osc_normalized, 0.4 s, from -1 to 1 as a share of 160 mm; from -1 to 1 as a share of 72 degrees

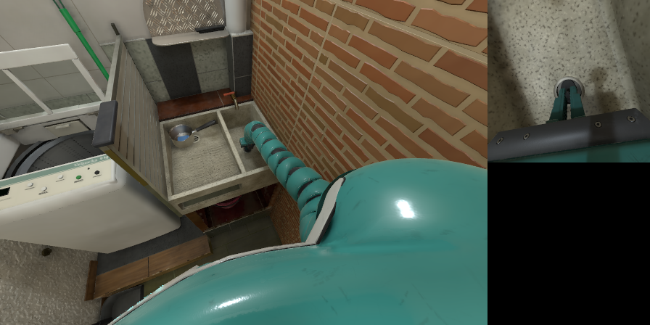R 778 -285 17, 27 -3 -96, -11 -99 -1, 8. Camera 150 -27 849, 53 -19 -83, -34 -94 0

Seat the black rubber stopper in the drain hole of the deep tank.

[-0.002, -0.004, 0.001, 0.003, 0.002, 0.001, 0.40]
